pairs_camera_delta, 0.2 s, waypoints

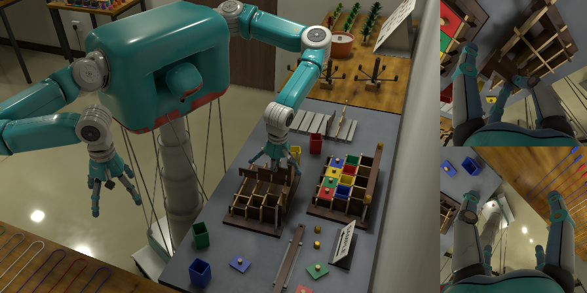R -268 118 1023, 4 78 62, -91 -24 35, 126, tips 0 -73 123, 72 0 123, 0 72 123, -72 0 123. L 181 69 1316, 5 74 67, -36 64 -68, 0, tips 0 5 122, 76 0 122, 0 -6 123, -85 0 117. Base. Camera 1045, -5 -78 -62

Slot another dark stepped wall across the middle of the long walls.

R: position x=+0 y=+0 z=+0 thumb thumb_x=+0 thumb_y=+0 thumb_z=+0 index index_x=+0 index_y=+0 index_z=+0 middle middle_x=+0 middle_y=+0 middle_z=+0 ring ring_x=+0 ring_y=+0 ring_z=+0 | L: position x=+1 y=+12 z=+10 thumb thumb_x=+0 thumb_y=-27 thumb_z=-23 index index_x=+1 index_y=+0 index_z=+0 middle middle_x=+0 middle_y=+38 middle_z=-41 ring ring_x=+0 ring_y=+0 ring_z=+0 | base forward=+0 left=+0 turn_left=+0.0
